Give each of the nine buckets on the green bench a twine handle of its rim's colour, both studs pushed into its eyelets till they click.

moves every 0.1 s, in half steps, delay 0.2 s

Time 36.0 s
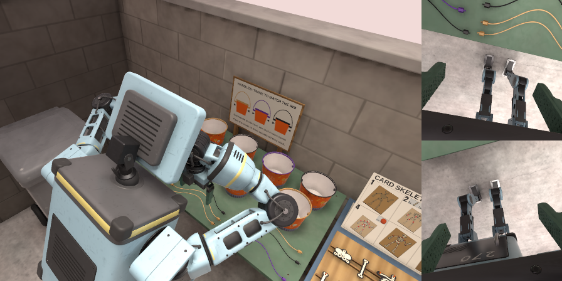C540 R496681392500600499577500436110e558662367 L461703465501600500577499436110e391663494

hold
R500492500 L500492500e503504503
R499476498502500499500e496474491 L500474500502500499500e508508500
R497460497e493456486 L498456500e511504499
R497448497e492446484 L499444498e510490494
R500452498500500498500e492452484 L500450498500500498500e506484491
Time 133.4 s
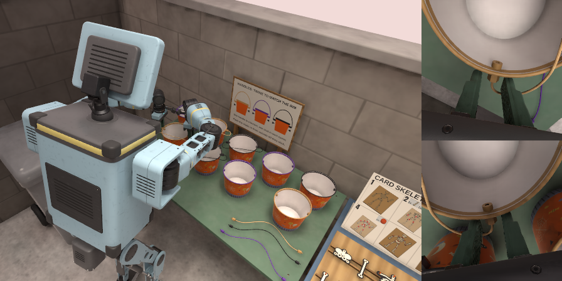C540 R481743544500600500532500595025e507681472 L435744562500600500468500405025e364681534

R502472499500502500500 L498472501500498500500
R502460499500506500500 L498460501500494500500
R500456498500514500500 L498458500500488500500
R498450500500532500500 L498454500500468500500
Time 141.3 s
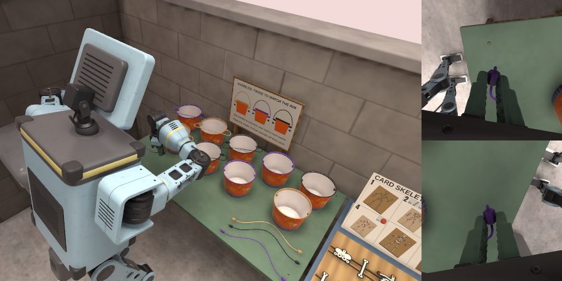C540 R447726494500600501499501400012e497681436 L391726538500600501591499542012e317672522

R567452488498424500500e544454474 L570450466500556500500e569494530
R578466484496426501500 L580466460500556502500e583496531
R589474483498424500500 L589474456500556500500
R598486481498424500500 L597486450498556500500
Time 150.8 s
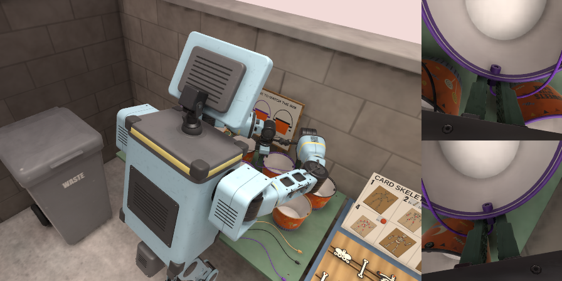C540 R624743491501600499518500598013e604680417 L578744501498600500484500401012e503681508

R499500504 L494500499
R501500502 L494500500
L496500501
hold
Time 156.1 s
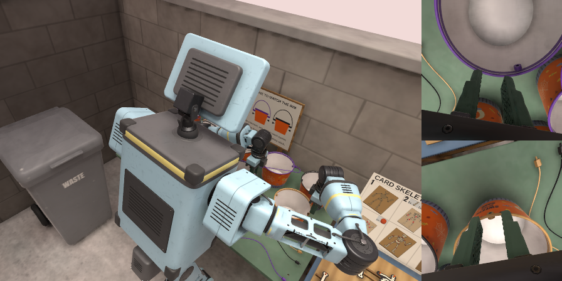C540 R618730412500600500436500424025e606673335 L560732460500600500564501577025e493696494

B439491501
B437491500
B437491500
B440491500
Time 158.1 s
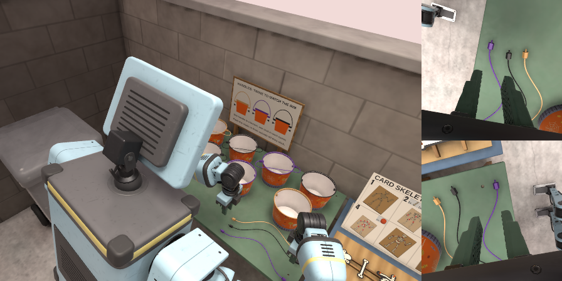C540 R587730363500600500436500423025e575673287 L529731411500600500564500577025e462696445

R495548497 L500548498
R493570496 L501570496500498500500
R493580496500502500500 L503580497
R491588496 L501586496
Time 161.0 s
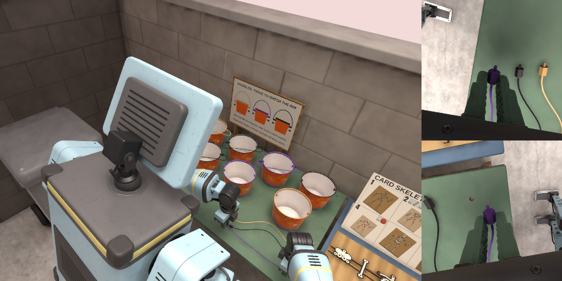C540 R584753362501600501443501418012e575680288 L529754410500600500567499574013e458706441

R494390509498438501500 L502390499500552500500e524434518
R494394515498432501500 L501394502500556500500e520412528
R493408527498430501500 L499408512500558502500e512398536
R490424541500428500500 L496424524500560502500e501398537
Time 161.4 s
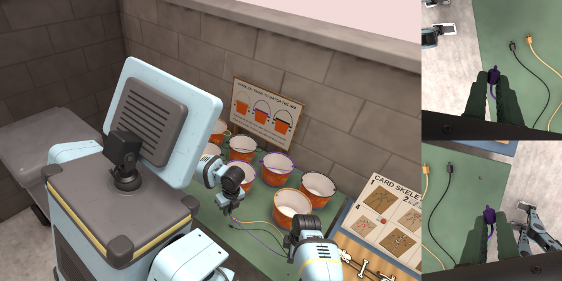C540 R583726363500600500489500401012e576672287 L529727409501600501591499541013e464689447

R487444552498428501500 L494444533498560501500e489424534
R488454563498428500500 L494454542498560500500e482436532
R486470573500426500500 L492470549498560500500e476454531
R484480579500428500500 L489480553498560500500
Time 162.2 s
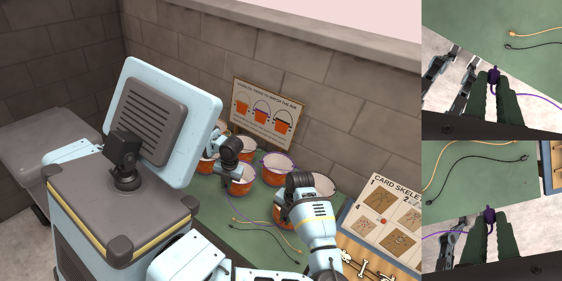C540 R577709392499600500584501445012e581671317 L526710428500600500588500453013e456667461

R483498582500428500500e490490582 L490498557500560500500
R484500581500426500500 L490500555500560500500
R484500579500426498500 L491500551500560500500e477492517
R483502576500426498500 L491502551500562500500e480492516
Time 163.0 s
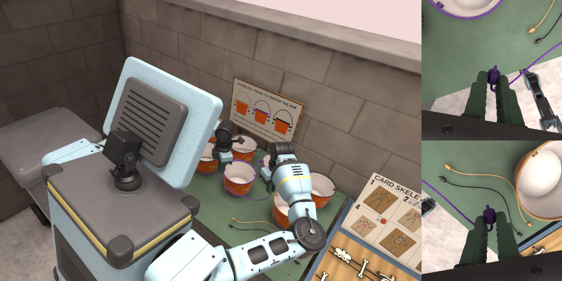C540 R570710424499600499590501544012e575669347 L521710451500600500522500402013e447665467

R486504565500432500500 L494504540500556500500
R486504556500440500500 L495504536500550500500
R489502545500454498500 L497502528500540500500
R492500531500466498500 L499502520500528500500
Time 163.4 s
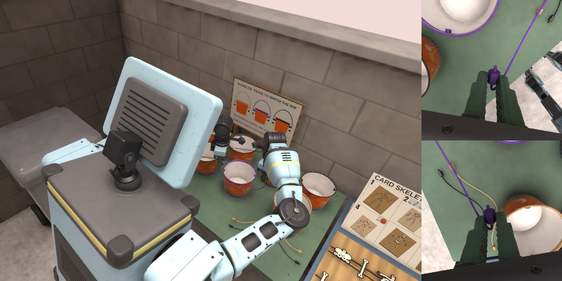C540 R567710439499600499556501583012e567667362 L520711460500600500479500402013e444666469

R496500516500482500500 L500500510500514500500
hold
hold
hold
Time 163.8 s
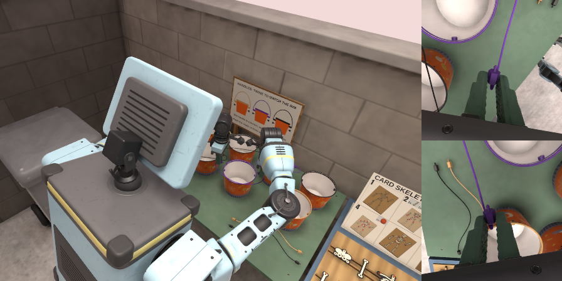C540 R565710445500600499538501593012e562666369 L519712464500600500463500407013e443666470

hold
hold
hold
hold
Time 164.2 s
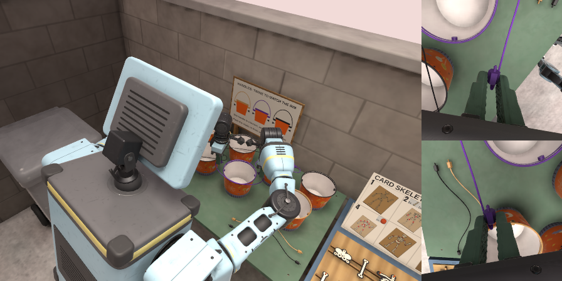C540 R565710445500600500538500593012e562666369 L519711464500600500463500407013e443666470

hold
hold
B501499501
B504495507
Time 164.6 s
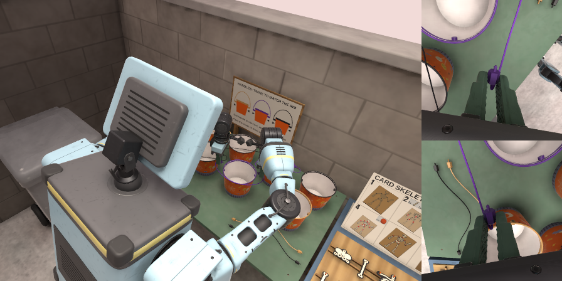C540 R565710445500600500538500593012e562666369 L519711463500600500463500407013e443666470

B508488517
R504502501 B514480528
B519474535
B521470540
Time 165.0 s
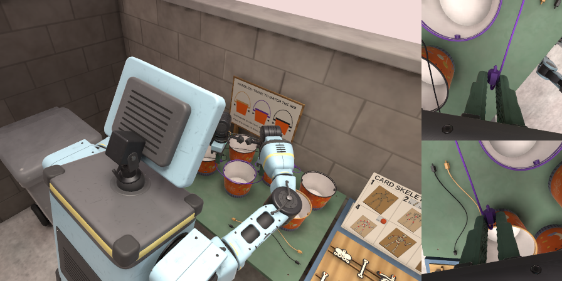C540 R566710450500600500534500594012e566666374 L519711466500600500467500406013e443666469

B521470541
B520473538
B517478531
B511484522
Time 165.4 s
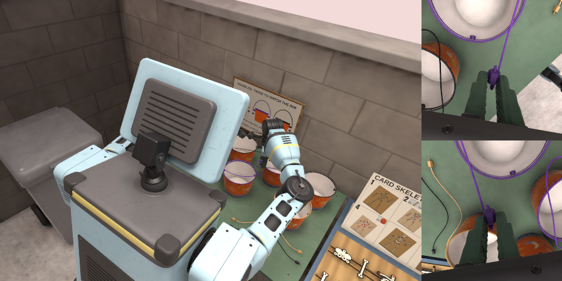C540 R570711462500600499522501598012e578666387 L522711473500600500479500402013e445666467

B505492511
hold
hold
hold
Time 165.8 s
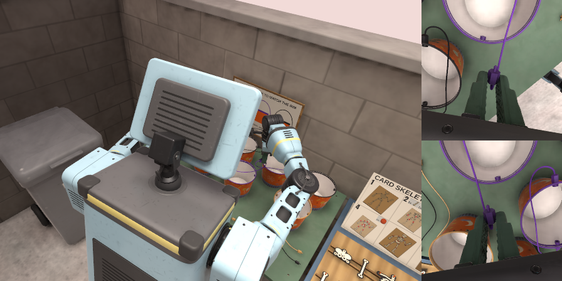C540 R570711467500600499518501598012e582666392 L522712476500600500483500402013e446666467

hold
hold
hold
hold
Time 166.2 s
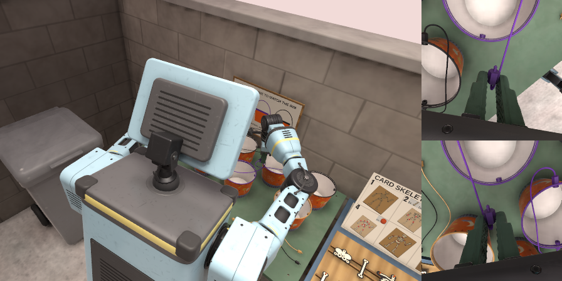C540 R570711467500600499518501598012e582666392 L521712476500600500483500402013e445666467

hold
hold
R506520501 L499520504
R510544502 L496542507
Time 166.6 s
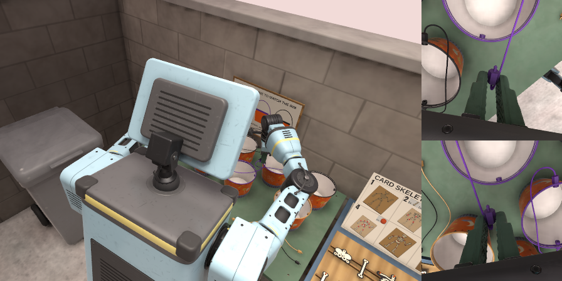C540 R570710467500600500518500598012e582666392 L521711476500600500483500402013e445666467

R515568506 L493566513
R518578509 L494578517
R516582508 L494582515
R511578507 L497578512500498498500
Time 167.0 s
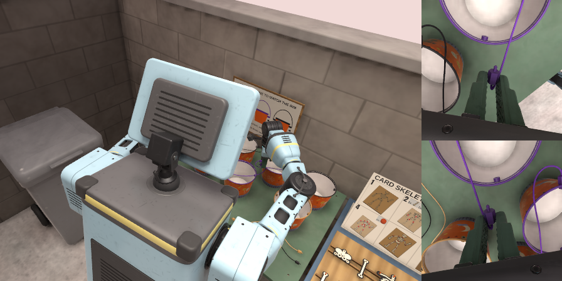C540 R573724468500600499518501598012e581672392 L520724478499600500483499402013e444673466

R507568506 L500568508
R501556504 L501556504e503520495
R499542504 L504542501
R500530502 L504530499
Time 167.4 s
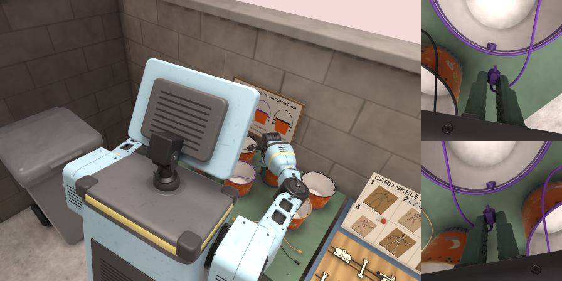C540 R574739470500600499518501598012e578679393 L520739480500600500483500401013e444680465

R498516501 L502516500
hold
L500500500
hold
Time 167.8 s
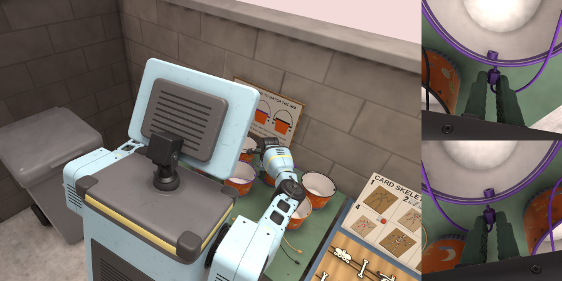C540 R574743470500600500518500598012e577681393 L520743480500600500483500401013e445681465

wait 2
R499500506502498500500 L500498506
R497498512 L503496511
R491498510 L509496506
R488500505 L512500501
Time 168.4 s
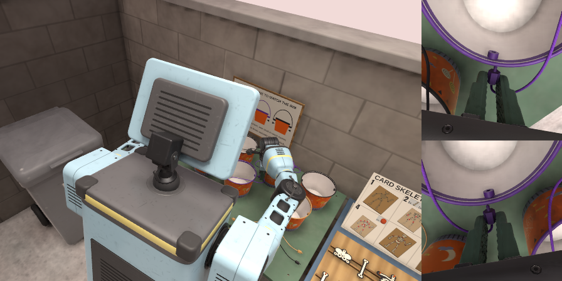C540 R574743471500600500518500598012e576681394 L520743481500600500483500401013e445681464

L509502498
R498502501 L504502499
R498502501 L502504500
R496504501 L502504500
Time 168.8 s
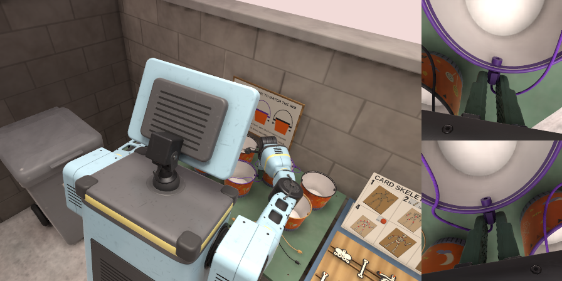C540 R572743472500600500517500598012e575681395 L522743482500600500483500401013e447681464

hold
hold
hold
hold
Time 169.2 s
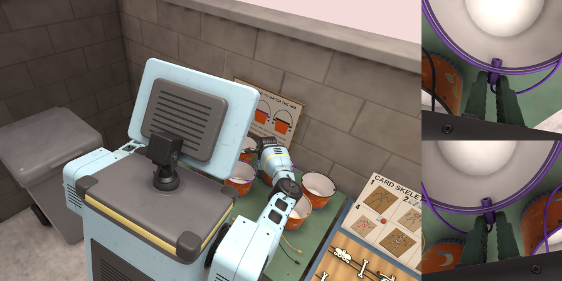C540 R572743472500600501518500598012e574681395 L522744482500600500483500401013e447681464

hold
L502500499
R491500502 L509500498
R487500503 L513498497
R483500504502498500500 L517498496
R481500503 L519500497
R485500502 L516498496
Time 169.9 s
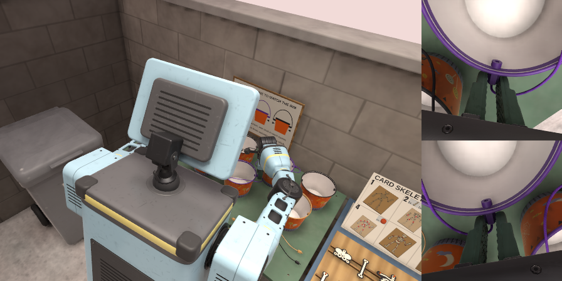C540 R572743472501600500518499598012e574681395 L523744482499600500483500401013e449681463

hold
R493500502 L503500497
R500500500 L494500499
R502500500 L494498499
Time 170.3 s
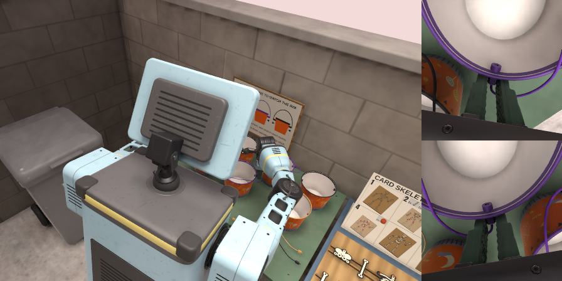C540 R571743472501600501518499598012e574681395 L524744482499600500483500401012e450681463

L496498499500500500500
L496500501
hold
R504500499499502498514 L498502501500500502514
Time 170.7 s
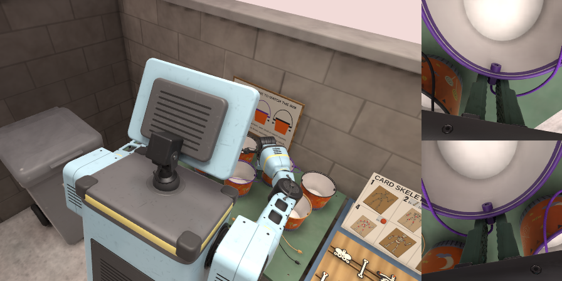C540 R571743472499600501517499599012e575682395 L523743481501600500483500401012e448681463

R504500499499502498513 L498502501500500502513
R502500499500500500500
hold
R502498500 L498498500
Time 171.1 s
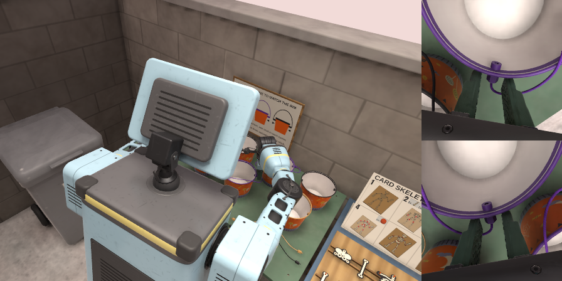C540 R571743472500600501517499598025e574681395 L523744482500600500483500401025e449681463

R502486500 L498486501
R504472501 L496472501
R502462499500506500500e511474499 L496462499500496500500
R500456498500514500500e513472499 L498456500500488500500
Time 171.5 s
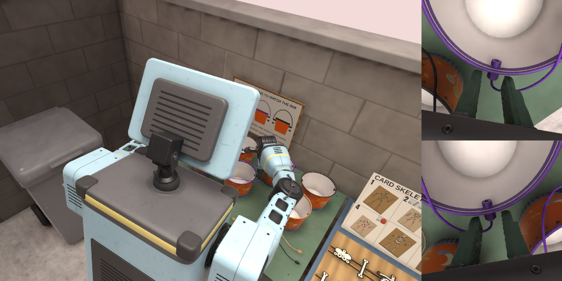C540 R572740472500600501517499599025e575680395 L523741482500600500483500401025e448680464

R502452499500534500500 L500452500500472500500
R504454493500554500500 L501456494500458502500
R513462474500568500500 L506464483500446502500e504480501
R521474456502576500500 L512474468500440500500
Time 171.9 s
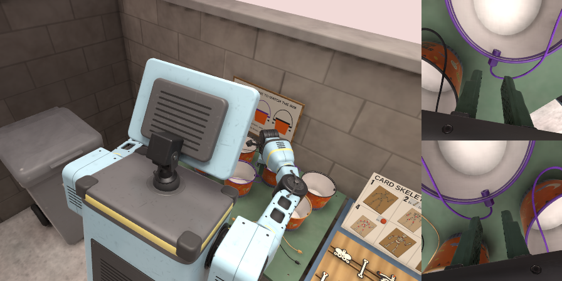C540 R572731472500600501535499594025e577676395 L523732481500600500498500400025e447677465

R528484439502578500500 L517482459502438500500
R532490430500578502500 L518490453500438502500
R536494422500578502500e560510433 L519494449500436502500
R536498420500578500500e557508428 L518496445500436500500
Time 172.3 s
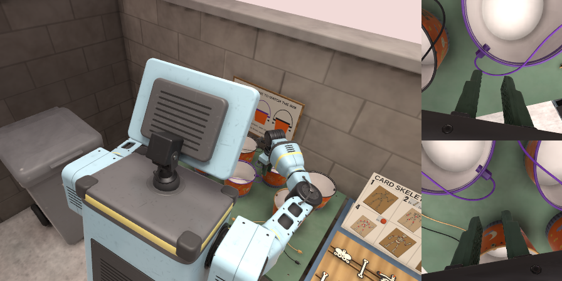C540 R577726461501600501579499561025e587676387 L525727474500600500541500409025e448675465

R537500419500580500500e552510424 L518496445500438500500
R537502419500578502500 L520500445500438500500
R536500422501578502500 L519500447500438500500
R536502422500580502500 L519502449500436502500
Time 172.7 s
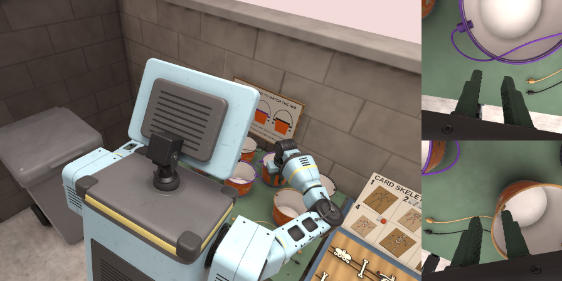C540 R586725442501600501600499499025e602679367 L530726461500600500582500442025e453677462

R536504422500578502500 L519502449500436502500e522506487
R535504424500578500500 L517504449500436500500
R533506426500578500500 L516506452500438500500
R533506428500578500500e518494426 L516508454500438500500
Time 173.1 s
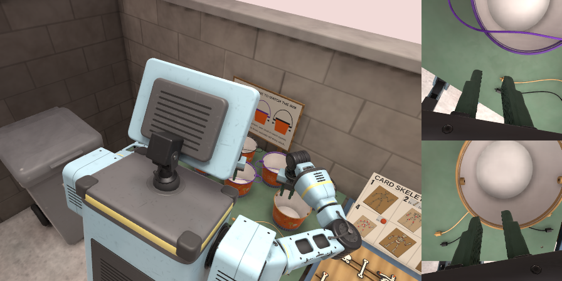C540 R594726425500600500583500443025e608681350 L534726450500600500599500487025e458679460

R532508430500578500500e517490426 L517506455500438500500
R532510432500578500500 L517508455500438500500
R532518432500578502500 L516518454500436500500
R531524434502578500500 L515524456500436500500
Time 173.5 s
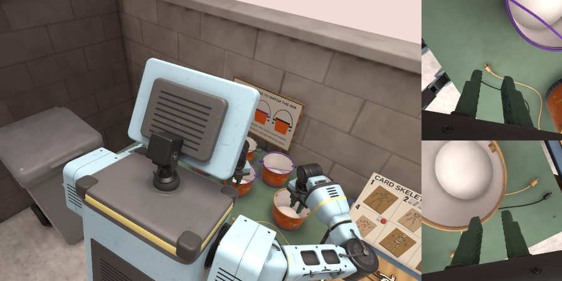C540 R601727410501600500537500407025e612680334 L538728440500600500595500533025e463683456

R529542435500578500500 L515542458500436500500
R527560443500576500500 L516560461500440500500e517536473
R521578456500566500500 L512580468500448500500e511542474
R514588468500552500500 L510588476500458500500e507546473
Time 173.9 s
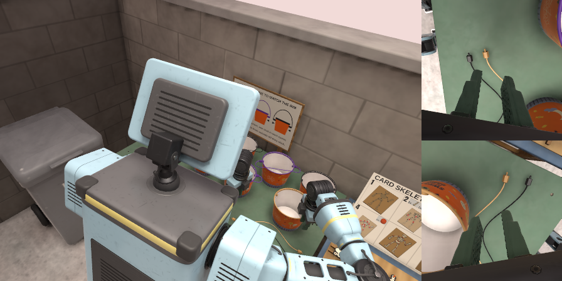C540 R606734397500600500486500401025e612679322 L541735432500600500573500568025e466688452

R509580482500536500500 L506578483500470500500
R505556489500522500500 L505554489500482500500
R501528494500512500500 L501530494500490500500
hold
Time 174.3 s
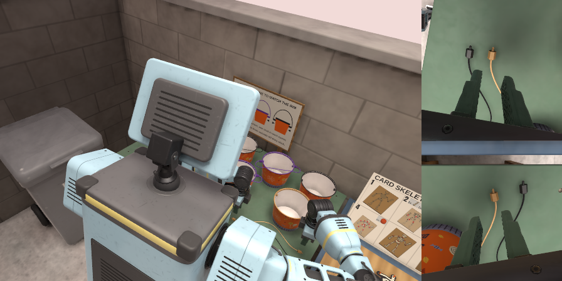C540 R609751391500600499453499412025e611682316 L543752427500600500551500586025e468697446

hold
hold
R496518501502496499500 L500518500
R492538500 L500538502500498500500
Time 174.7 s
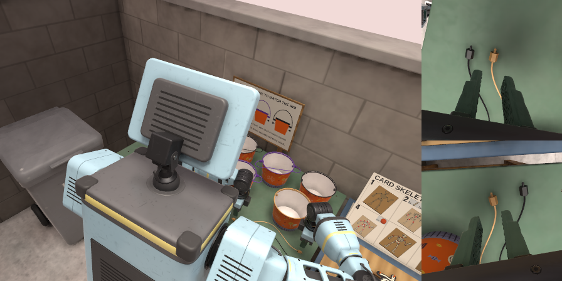C540 R609753391499600499450499414025e611683316 L543754426500600500549500587025e468699445

R492554498500496500500 L500552502
R494556499 L501556502500498498500
R496552501502498499500 L502552500
R498544500e498510508 L500544500e500512490
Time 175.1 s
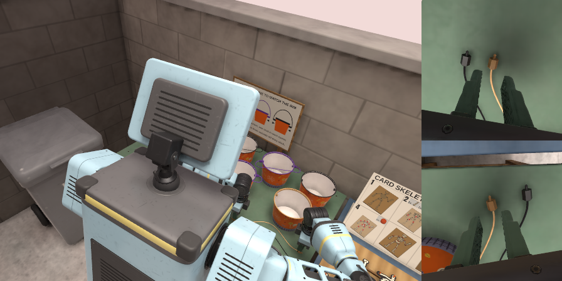C540 R608763391500600500452500412025e610687317 L543764426500600500548500588025e467703443

R500532500500500500500 L500532500e501506494
R500522500 L500522500
R500512500 L500512500
hold
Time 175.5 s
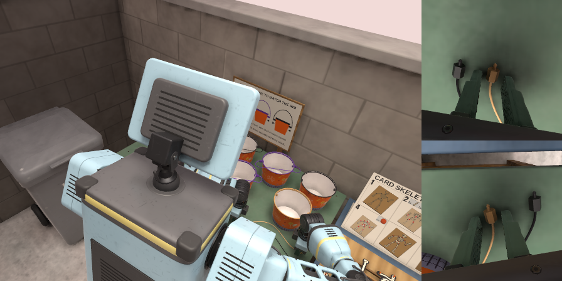C540 R608770391500600501452501412025e609689318 L543771426500600500548500588025e467705441

hold
R500506500500500500475 L500504500500498500474
hold
hold
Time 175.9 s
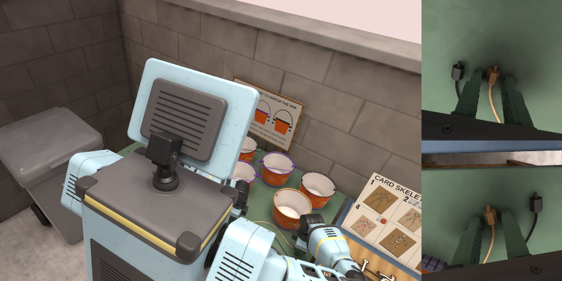C540 R608771391500600500452500412024e609689318 L543772426501600501547499588025e468705441

hold
hold
hold
R501498502 L501496502
R501484502 L501482502
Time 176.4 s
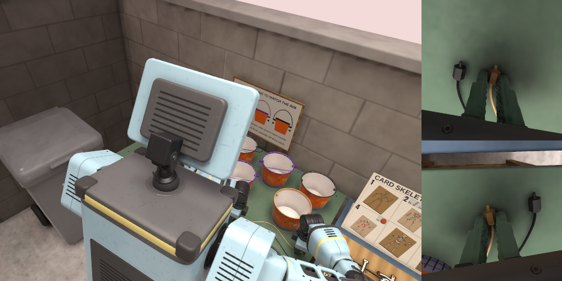C540 R607771391500600500452500412012e609689318 L543772426501600501547499588012e467706441

R501460502 L501460502500502500500
R500440500500498500500 L500442500500504502500
R498424500500490500500 L499424498500510502500
R498408500500478500500 L500408498500522500500e506454524
